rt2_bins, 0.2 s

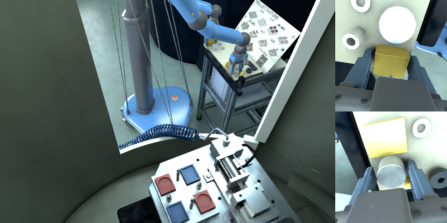R 487 16 176, 1 0 -100, 78 63 0, 56. L 293 261 175, 0 0 -100, -78 -62 0, 62. Base. Camera 416 -1248 1252, -17 61 -78, 96 27 0

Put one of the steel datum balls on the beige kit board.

0 128 128 132 128 128 128 103 128 128 132 128 128 128 88 128 128 128
